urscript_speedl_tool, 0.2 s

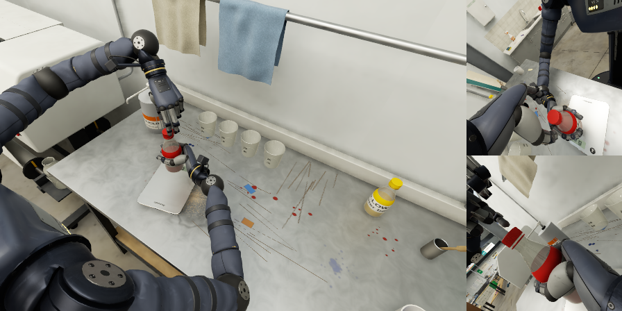R -216 622 586, -99 3 14, 14 -3 99, 26, tips 15 19 122, 20 65 123, 4 54 123, -12 61 120, -28 75 109. L -181 490 579, 0 100 0, -55 0 83, 66, tips 15 -6 124, 24 -87 125, 6 -87 125, -10 -40 66, -21 -39 59. Camera 781, 3 73 68, 100 -4 0

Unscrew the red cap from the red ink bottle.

speedl(in_tool([0.003, 0.001, -0.002, 0.00, 0.00, 0.00]), a=5) # right
rq_move(226) # right
set_thumb([0.000, 0.000, 0.000]) # right
set_index([0.000, 0.000, 0.000]) # right
set_middle([0.000, 0.000, 0.000]) # right
set_ring([0.000, 0.000, 0.000]) # right
set_little([0.000, 0.000, 0.000]) # right
speedl(in_tool([0.003, 0.001, 0.012, 0.00, 0.00, 0.00]), a=5) # left
rq_move(103) # left
set_thumb([-0.001, -0.038, 0.000]) # left
set_index([0.000, 0.036, 0.000]) # left
set_middle([0.000, 0.043, 0.000]) # left
set_ring([0.000, 0.000, 0.000]) # left
set_little([0.000, 0.000, 0.000]) # left
